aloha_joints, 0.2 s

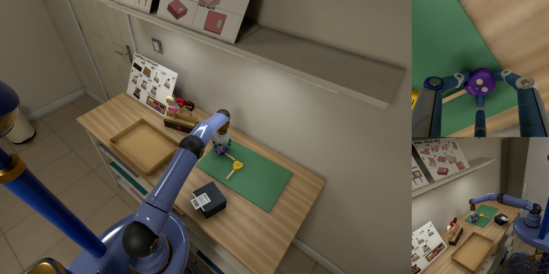R joints -15 70 2 44 -2 66 -13, 677 174 24, 0 1 -100, 87 49 1, 50, tips 0 -31 146, 29 17 147, -29 17 146. Torso joints 588. Base. Camera 12 -321 1026, 50 46 -74, 67 -74 -1
[-0.257, 1.216, 0.039, 0.764, -0.031, 1.157, -0.226, 0.35, 0.000, -0.031, 0.146, 0.029, 0.017, 0.147, -0.029, 0.017, 0.146, 0.588, 0.000, 0.000, 0.000]

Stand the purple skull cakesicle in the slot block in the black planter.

[-0.262, 1.110, 0.040, 0.894, -0.022, 1.102, -0.199, 0.25, 0.000, -0.021, 0.143, 0.016, 0.009, 0.142, -0.016, 0.009, 0.142, 0.588, 0.000, 0.000, 0.000]
